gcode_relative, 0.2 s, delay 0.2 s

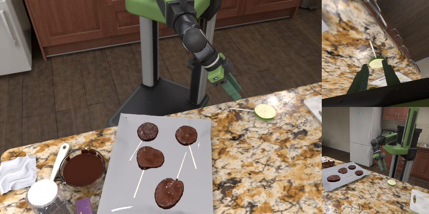R 408 532 90, -20 61 -77, -95 -32 0, 34. Camera 1244 687 867, -60 -33 -73, -48 88 0

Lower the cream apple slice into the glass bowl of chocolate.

G91 G1 X-0.1 Y-0.2 Z-18.9 A0.3 B0.1 C0.0 S34.1
